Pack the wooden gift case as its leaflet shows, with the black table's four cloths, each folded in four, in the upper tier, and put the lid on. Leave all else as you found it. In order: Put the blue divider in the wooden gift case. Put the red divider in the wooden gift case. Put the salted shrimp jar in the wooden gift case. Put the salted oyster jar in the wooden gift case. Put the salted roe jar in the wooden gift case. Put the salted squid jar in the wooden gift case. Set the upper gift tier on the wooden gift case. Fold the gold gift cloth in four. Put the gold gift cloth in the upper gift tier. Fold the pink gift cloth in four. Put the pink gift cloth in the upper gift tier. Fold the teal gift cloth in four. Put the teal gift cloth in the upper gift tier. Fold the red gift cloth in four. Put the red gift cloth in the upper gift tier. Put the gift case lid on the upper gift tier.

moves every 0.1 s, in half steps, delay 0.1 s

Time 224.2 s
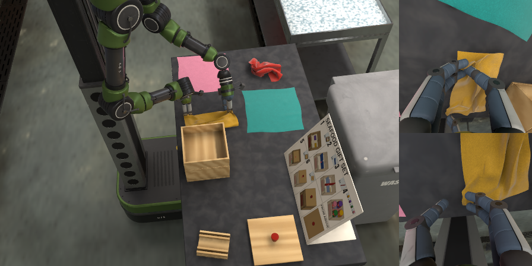C555 R458884549501600493513493401033t500458646i512508646m488508646e402788485 L506883551503599489524488404000t500505646i512497647m488495647e430789605

R499500497
R499500491502502501500
R499500485
R499500478504504501500
R500504477503504499500
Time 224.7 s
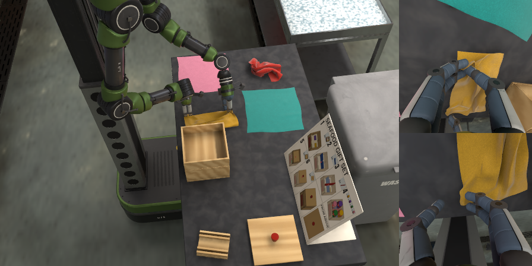C555 R458884548500600494513494401039t500451645i512508646m488508646e401787485 L506883551503599489524488404000t500505646i512497646m488495647e430789605

R499508478503504499500
R499512485
R499516491
R500518496
R498516499
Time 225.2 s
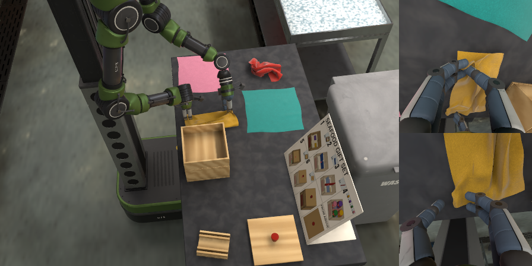C555 R458886544501600496511496401039t500451645i512508646m488508646e398787486 L506883551503599489524488404000t500505646i512497646m488495647e430789605

R497514501
R497510501
R497508501
hold
hold
